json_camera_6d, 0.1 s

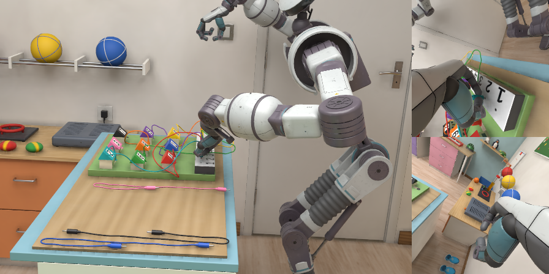R 21 -453 2548, -4 96 28, -100 -7 7, 8, tips 24 39 134, 26 79 135, 9 55 93. L -21 63 1932, -53 71 47, -45 23 -86, 0, tips 23 -47 133, 28 -73 137, 9 -56 79. Base. Camera 688, 5 -96 -28
{"right": {"position": [0.021, -0.453, 2.548], "rotation": [-0.089, 0.274, -0.958, -0.995, -0.066, 0.074], "gripper": 0.008, "thumb": [0.024, 0.039, 0.134], "index": [0.026, 0.079, 0.135], "middle": [0.009, 0.055, 0.093]}, "left": {"position": [-0.021, 0.063, 1.932], "rotation": [0.719, 0.665, -0.199, -0.454, 0.233, -0.860], "gripper": 0.000, "thumb": [0.023, -0.047, 0.133], "index": [0.028, -0.073, 0.137], "middle": [0.009, -0.056, 0.079]}, "base": [0.000, 0.000, 0.000]}

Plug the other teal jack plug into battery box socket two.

{"right": {"position": [0.021, -0.453, 2.547], "rotation": [-0.089, 0.274, -0.957, -0.995, -0.066, 0.074], "gripper": 0.008, "thumb": [0.024, 0.038, 0.133], "index": [0.026, 0.078, 0.136], "middle": [0.009, 0.054, 0.093]}, "left": {"position": [-0.021, 0.074, 1.934], "rotation": [0.721, 0.663, -0.201, -0.454, 0.233, -0.860], "gripper": 0.000, "thumb": [0.028, -0.069, 0.120], "index": [0.032, -0.049, 0.121], "middle": [0.009, -0.055, 0.079]}, "base": [0.000, 0.000, 0.000]}
